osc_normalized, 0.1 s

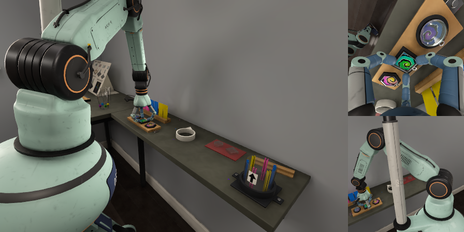R 224 463 22, 1 1 -100, 87 48 1, 45, tips 0 -31 132, 27 15 132, -26 15 132. Base. Camera 98 -463 410, 29 88 -36, 95 -31 1

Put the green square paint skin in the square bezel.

[0.000, 0.000, 0.010, 0.000, 0.000, 0.000, 0.35, 0.000, 0.000, 0.000, 0.000, 0.000, 0.000, 0.000, 0.000, 0.000, 0.000, 0.000, 0.000]
